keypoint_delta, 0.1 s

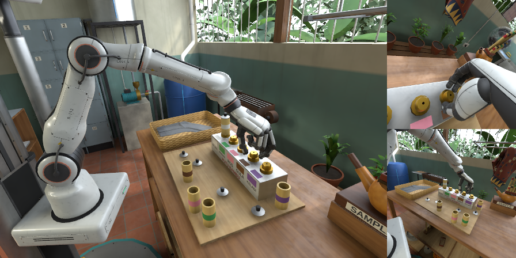R 204 433 699, -1 100 -1, 92 0 -39, 40, tips 22 36 177, 34 97 178, 9 97 178, -14 58 92, -30 56 82. Base. Camera 568, -3 42 91, 100 7 0

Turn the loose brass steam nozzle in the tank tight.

R500499498493500489510499517t500500500i500501500m500500500r500499501l500500502 B500500500
